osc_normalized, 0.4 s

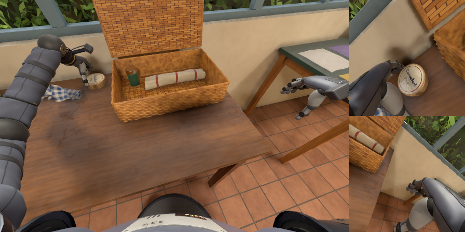R 430 -390 165, 17 0 -98, 98 3 17, 85, tips 15 -3 124, 21 97 125, 4 97 125, -13 97 121, -28 97 106. L 691 428 77, -2 0 -100, -96 -26 2, 96, tips 15 23 117, 21 -117 117, 4 -117 119, -13 -117 115, -28 -114 95. Base. Head 0 52. Camera 125 0 484, 62 0 -79, 0 -100 0

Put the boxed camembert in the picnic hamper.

[0.000, 0.000, 0.000, 0.000, 0.000, 0.000, -0.78, 0.000, 0.000, 0.000, 0.000, 0.000, 0.000, 0.000, 0.000, 0.000, 0.000, 0.000, 0.000, 0.000, 0.000, 0.000, 0.235, 0.079, -0.035, -0.006, 0.008, -0.002, -1.00, 0.000, 0.000, 0.000, 0.000, 0.000, 0.000, 0.000, 0.000, 0.000, 0.000, 0.000, 0.000, 0.000, 0.000, 0.000, 0.000, 0.000, 0.000, 0.000, 0.000]
